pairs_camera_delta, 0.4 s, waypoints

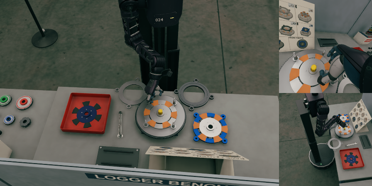R 91 34 1388, 35 72 59, -72 61 -32, 31, tips 13 9 91, 13 70 91, 5 37 63, -9 34 55, -18 33 50. Base. Camera 2170, -7 -58 -81

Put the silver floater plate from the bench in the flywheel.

position x=-73 y=-82 z=+102 rotation rx=+12.9 ry=-18.4 rz=-16.0 grip=-1 thumb thumb_x=+0 thumb_y=-1 thumb_z=+0 index index_x=-1 index_y=+0 index_z=+1 middle middle_x=+0 middle_y=-1 middle_z=+0 ring ring_x=+0 ring_y=+0 ring_z=-1 little little_x=+0 little_y=+0 little_z=+0 | base forward=+0 left=+0 turn_left=+0.0
